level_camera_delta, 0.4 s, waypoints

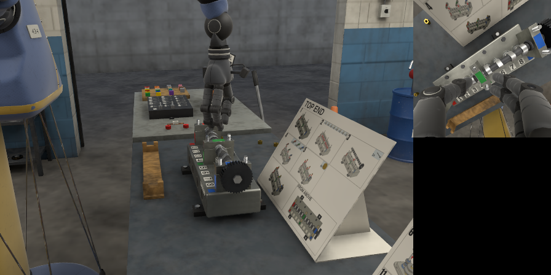R 34 294 1041, 1 100 0, -46 0 -89, 38, tips 0 -32 177, 15 30 178, -15 28 178. Base. Camera 513, -1 31 95, 100 2 0

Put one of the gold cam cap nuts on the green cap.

R485493605500430500487t500510498i500492499m500493499 B500500500
